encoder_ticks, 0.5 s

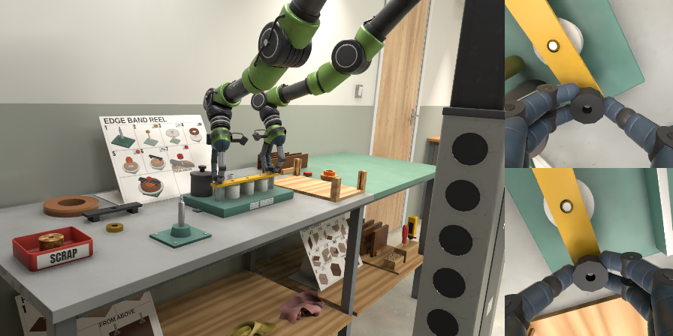R joints -8 34 36 14 -106 21, 557 -130 105, 1 -1 -100, 97 -24 1, 20, tips 0 -19 144, 12 18 145, -12 18 145. L joints -14 33 37 -14 -106 -22, 556 130 106, 1 -1 -100, -81 58 -2, 20, tips 0 19 143, 12 -17 145, -12 -18 145. Torso joints 837. Base. Camera -314 982 380, 64 -74 -19, -75 -66 5
1955,2431,2452,2205,843,2290,20,0,-19,144,12,18,145,-12,18,145,1894,2423,2469,1889,838,1801,20,0,19,143,12,-17,145,-12,-18,145,837,0,0,2048

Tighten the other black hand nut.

2015,2236,2766,2509,1157,3041,5,0,10,129,12,-4,136,-12,-5,135,1834,2232,2773,1588,1158,1047,5,0,-10,128,12,5,136,-12,5,136,837,0,0,2048
